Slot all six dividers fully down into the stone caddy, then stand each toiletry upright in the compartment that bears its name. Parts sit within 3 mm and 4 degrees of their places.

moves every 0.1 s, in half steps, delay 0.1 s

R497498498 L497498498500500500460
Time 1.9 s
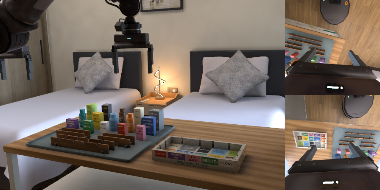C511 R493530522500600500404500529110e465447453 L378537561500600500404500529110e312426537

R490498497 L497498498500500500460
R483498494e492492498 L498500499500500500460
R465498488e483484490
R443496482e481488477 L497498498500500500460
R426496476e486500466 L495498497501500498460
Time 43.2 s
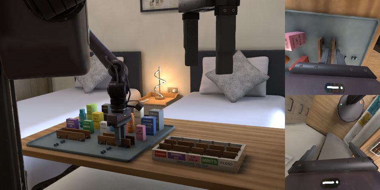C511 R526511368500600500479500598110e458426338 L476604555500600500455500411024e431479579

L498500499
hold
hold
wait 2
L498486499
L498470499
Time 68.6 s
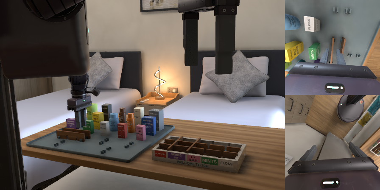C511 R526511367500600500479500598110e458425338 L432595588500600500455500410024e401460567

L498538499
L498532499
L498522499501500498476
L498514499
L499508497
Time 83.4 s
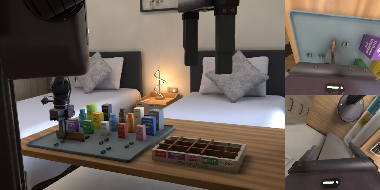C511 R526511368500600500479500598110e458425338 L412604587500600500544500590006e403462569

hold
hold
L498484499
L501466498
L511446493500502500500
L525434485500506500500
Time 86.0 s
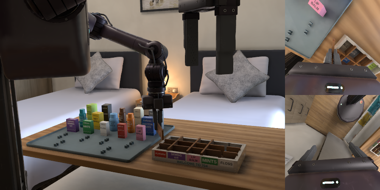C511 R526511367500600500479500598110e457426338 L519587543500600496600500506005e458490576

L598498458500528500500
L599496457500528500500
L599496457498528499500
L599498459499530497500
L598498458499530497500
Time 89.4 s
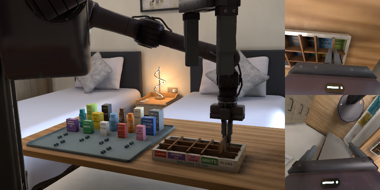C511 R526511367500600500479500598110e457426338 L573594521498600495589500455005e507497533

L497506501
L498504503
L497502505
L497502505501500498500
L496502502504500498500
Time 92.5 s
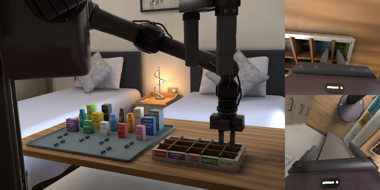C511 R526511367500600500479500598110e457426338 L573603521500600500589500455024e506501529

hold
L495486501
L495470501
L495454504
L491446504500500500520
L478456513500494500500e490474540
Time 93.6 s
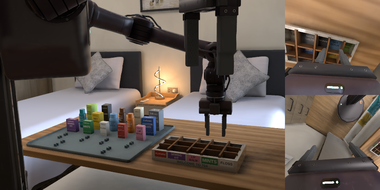C511 R526511367500600500479500598110e457426338 L561589529501600501597500475044e494494554

L437496542498464499500
L439494543500464500500
L439496543500466500500
L437496542500466500500
L437496542499464502500
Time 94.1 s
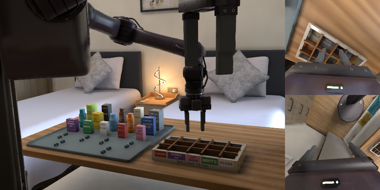C511 R526511367500600500479500598110e457426338 L546588540501600501600499506044e481495565

L439496543499464502500
L437496542500466500500
L439494540500466500500
L437494542500466500500
L439496543500466500500
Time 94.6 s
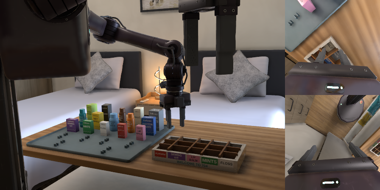C511 R526511367500600500479500598110e457426338 L529587551500600501592500539044e464492574

L440496541500464500500
L439496540500464500500
L437494542498466499500
L439494540498466499500
L441496539500466500500
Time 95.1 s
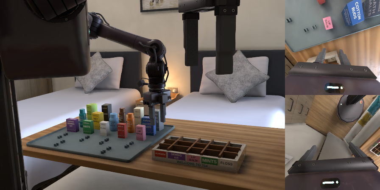C511 R526511367500600500479500598110e457426338 L513586563501600500574499567044e447487579

L444496539500468500500
L450498533499472502500
L458502526499478502500
L470506519500486500500
L478508513500492500500
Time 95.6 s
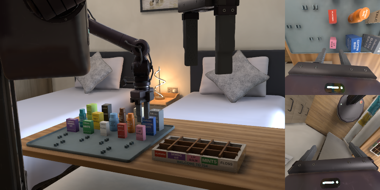C511 R526511368500600500479500598110e458426338 L499586573500600500552500585044e435480580

L490504505
hold
L498498499
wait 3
L499500497
L500500496
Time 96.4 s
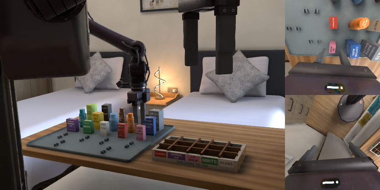C511 R526511368500600500479500598110e458426338 L496587575500600500549500587044e433479580

hold
hold
hold
L498506499
L498516499501502498500
L499528497501504498500
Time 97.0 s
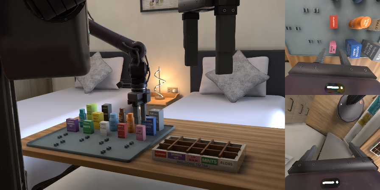C511 R526511368500600500479500598110e458426338 L496589575500600500550500587044e434480580

L498534499
L498528499
L498520499500500500477
L498512499
L498506499
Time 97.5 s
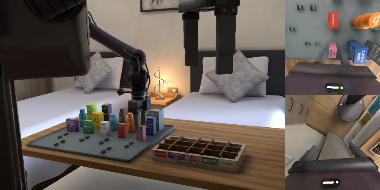C511 R526511368500600500479500598110e458426338 L496596575500600500551500586044e436483580

L498502499
hold
L499500497500500500496
hold
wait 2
L498484499
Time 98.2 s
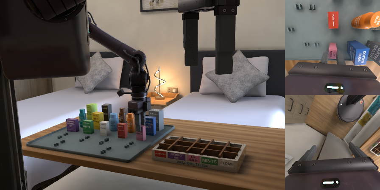C511 R526511368500600500479500598110e458426338 L496597575500600500551500586023e436483580

L499468497
L504446489
L513434478
L524438463
L535450449
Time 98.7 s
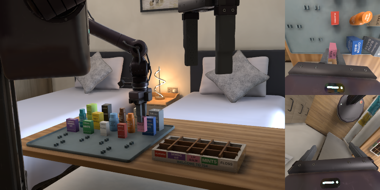C511 R526511368500600500479500598110e458426338 L500583570501600500551499586023e434480580

L548468433500498500500
L556482422500496500500e568528496
L562492416e582532491
L563498414500498500500e585534486
L560502412500496500500e590532479
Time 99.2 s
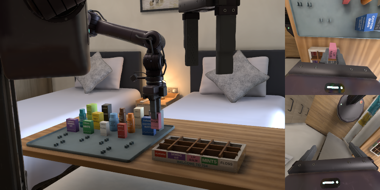C511 R526511368500600500479500598110e458426338 L516579549500600500549500587023e452487578

L559502414e593518474
L559502414500498500500e599500468
L562502413e601492460
L561502415500496500500e599488452
L557504420e592480448
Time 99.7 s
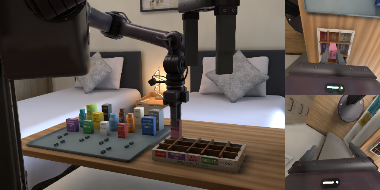C511 R526511367500600500479500598110e457426338 L533580525500600501546500589023e479488568

L551504431e579484447
L541504443499498497500e559498452
L528508458
L515510474
L506506490
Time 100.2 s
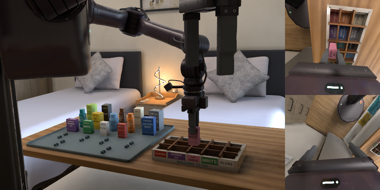C511 R526511367500600500479500598110e457426338 L543582511500600501545499589023e492486558

L501502498500500500500
hold
hold
L496498502
hold
L499502502
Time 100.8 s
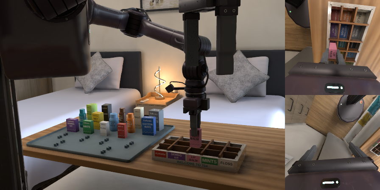C511 R526511367500600500479500598110e457426338 L544582510500600501545499589023e493487557

L499512502
L499524502
L498538503
L496542502
L497534501
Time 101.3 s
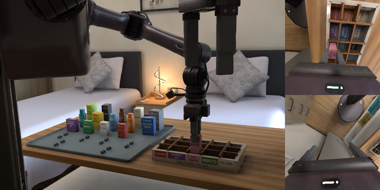C511 R526511367500600500479500598110e457426338 L544590511500600501545499590023e494491555

L498524499
L497514501
L497508501500498500510
L497506501500498500507
hold
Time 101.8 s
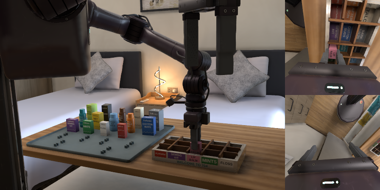C511 R526511367500600500479500598110e457426338 L544595510500600501544499590023e494493554

hold
hold
hold
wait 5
L498500503
L497500505
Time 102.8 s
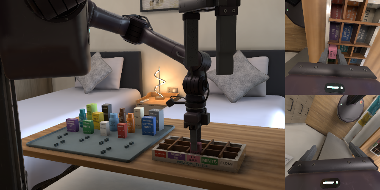C511 R526511367500600500479500598110e457426338 L544595510500600501544499590030e494493554

hold
hold
hold
L497484501
L497468501
L499460502
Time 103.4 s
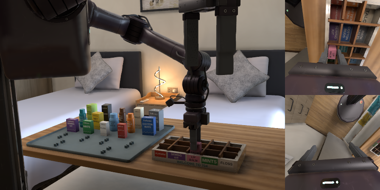C511 R526511367500600500479500598110e457426338 L544592511500600501544499590030e493492555

L494462506500502500514
L479472520
L459484541500498500500e466480538
L442492561
L431496575
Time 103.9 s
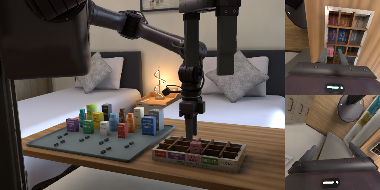C511 R526511367500600500479500598110e457426338 L540585515500600501544499590043e489488561

L426500579
L425500578499498502500
L425500578
L427500578500498500500
L427500578
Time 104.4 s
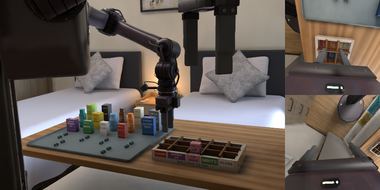C511 R526511367500600500479500598110e457426338 L520585537500600500543500590044e466484575

L426500577500498500500
L426500577
L427498578500498500500
L427498578
L428500576500498500500
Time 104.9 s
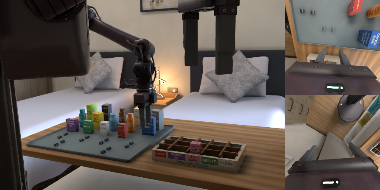C511 R526511368500600500479500598110e457426338 L498585561500600500541500591044e435478580

L428500576
L431498573500498500500
L438500563
L449502553
Re501500498 L463508538e476500493
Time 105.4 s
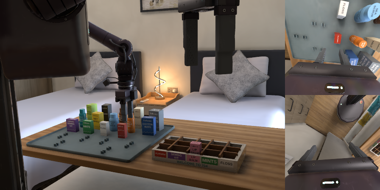C511 R526511368500600500479500598110e458426338 L482585579500600500540500592044e420473577

L477510523
L489506510
hold
hold
hold
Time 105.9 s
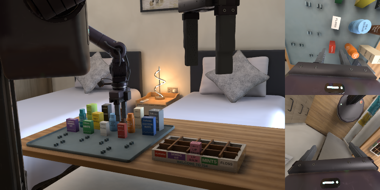C511 R526511368500600500479500598110e458426338 L476587585500600500540500592044e417473576

hold
hold
L500498496
hold
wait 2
L498506496
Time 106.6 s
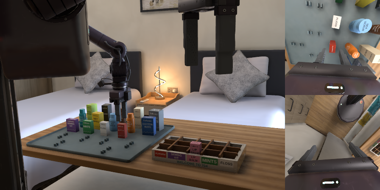C511 R526511368500600500479500598110e458426338 L476587585500600500540500592044e417473576

L498516496
L498528499
L498534499500502500500
L498528499
L499520497500500500477
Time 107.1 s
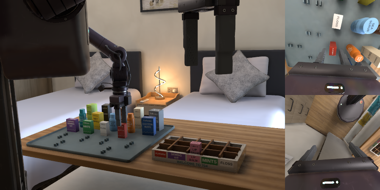C511 R526511368500600500479500598110e458426338 L476593585500600500540500591044e420474577

L498512499
L499506497
hold
L498500499
hold
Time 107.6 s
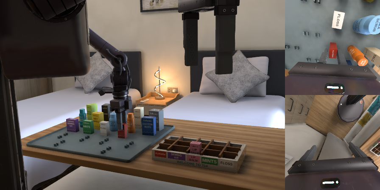C511 R526511368500600500479500598110e458426338 L476597584500600500540500591024e423475578

hold
L498498499500500500497
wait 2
L498486499
L499470497
L503452490
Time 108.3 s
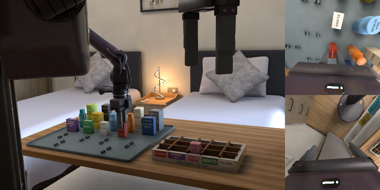C511 R526511368500600500479500598110e458426338 L476594584500600500540500591023e421474578

L510438480
L521438466
L529448452
L540464438500502500500
L550478425
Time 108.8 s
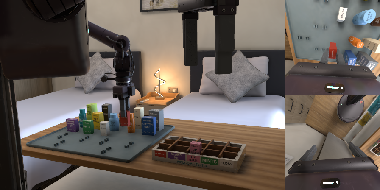C511 R526511368500600500479500598110e458426338 L483579574500600500541500591023e419473577

L554490418500502500500
L555498416
L552502417499502502500
L552502417
L553502415500502500500e593518500
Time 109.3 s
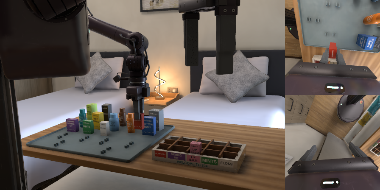C511 R526511368500600500479500598110e458426338 L499579551499600500542500591023e439479580

L555502416e597516493
L555502421501502498500e594516487
L549504422500502500500e591518480
L543504433498502499500e580516476
L535506446498502499500e562512479
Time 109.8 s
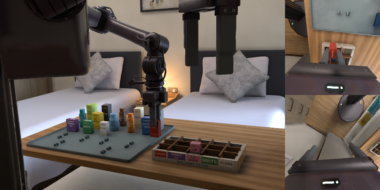C511 R526511367500600500479500598110e458426338 L512580531500600500544500590023e460482577

L523508462
L512510477
L504506489
hold
hold
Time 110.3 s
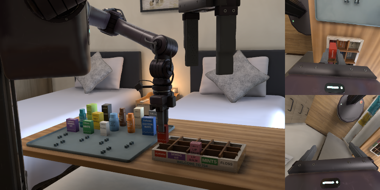C511 R526511367500600500479500598110e457426338 L517582524500600500544500590023e470485573

hold
hold
hold
L499500502
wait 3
L497508501
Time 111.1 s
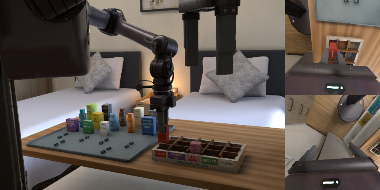C511 R526511367500600500479500598110e457426338 L518582524500600500544500590023e470485573

L497518501
L498532499
L498542499
L497540501
L497530501
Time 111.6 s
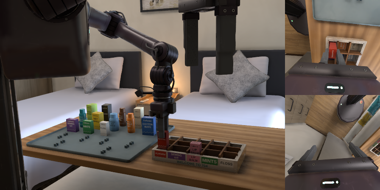C511 R526511367500600500479500598110e457426338 L518589524500600500544500590023e471488572

L498518499
L497512501500500500507
L497506501
L498504499
hold
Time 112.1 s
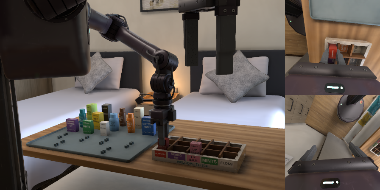C511 R526511367500600500479500598110e457426338 L517595524500600500545500590029e472490571

hold
hold
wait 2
L497486501
L497472501
L497462501
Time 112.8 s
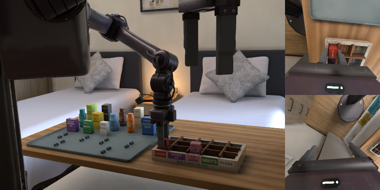C511 R526511367500600500479500598110e457426338 L517594524500600500545500590030e472490571

L495460504500500500514
L483470516
L468482534
L451492554e442476523
L439498571500502500500e422476525
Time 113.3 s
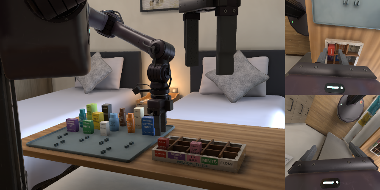C511 R526511367500600500479500598110e457426338 L513585529500600500545500590044e462484576

L433498576
L428500576500502500500
L431500575
L434498575501502498500
L434498575
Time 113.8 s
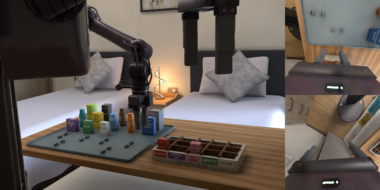C511 R526511368500600500479500598110e457426338 L494585550500600500546500589044e435478580

L431498575502502501500
L431498575
L431500575
L433500576500502500500
L433498576e441486478
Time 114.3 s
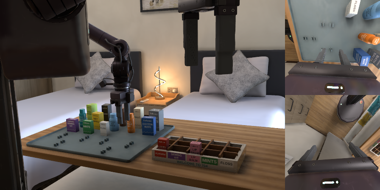C511 R526511368500600500479500598110e458426338 L476585571500600500547500588044e415471576

L434498575
L437500569500502500500
L443500559
L454502549
L468506534
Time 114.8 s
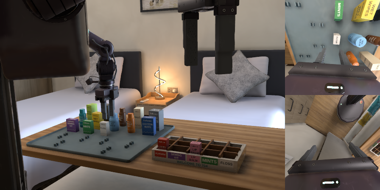C511 R526511368500600500479500598110e458426338 L459585591500600500549500587044e405468571

L478510522
L489506510
hold
hold
hold
hold
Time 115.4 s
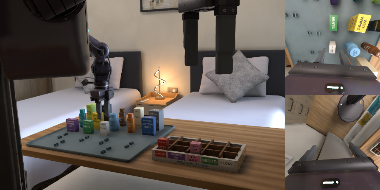C511 R526511368500600500479500598110e458426338 L456587595500600500549500587044e405468571

L499498497
hold
L499498497
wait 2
L498506496501500498500
L498516496
L499528497500498500500
